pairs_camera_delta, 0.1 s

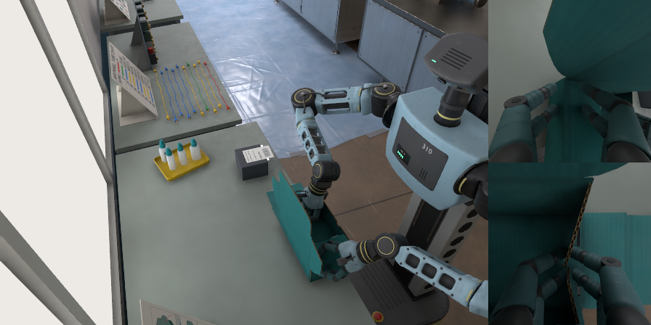R 208 196 1263, -25 77 59, -31 -64 70, 0, tips 19 -8 128, 19 5 127, -19 8 127, -19 -6 127. L 236 301 1056, -66 39 64, -30 -92 25, 34, tips 19 25 131, 19 -25 132, -19 -25 131, -19 27 132. Base. Camera 1820, -6 -73 -68

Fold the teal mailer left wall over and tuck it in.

R: position x=-1 y=+0 z=+0 rotation rx=+0.9 ry=+2.2 rz=-2.5 thumb thumb_x=+0 thumb_y=+24 thumb_z=-15 index index_x=+0 index_y=-34 index_z=-28 middle middle_x=+0 middle_y=-35 middle_z=-28 ring ring_x=+0 ring_y=+34 ring_z=-28 | L: position x=+0 y=+9 z=+20 rotation rx=-19.5 ry=+3.6 rz=-3.6 grip=-1 thumb thumb_x=+0 thumb_y=+0 thumb_z=+0 index index_x=+0 index_y=+0 index_z=+0 middle middle_x=+0 middle_y=+0 middle_z=+0 ring ring_x=+0 ring_y=-1 ring_z=+0 | base forward=+0 left=+0 turn_left=+0.0
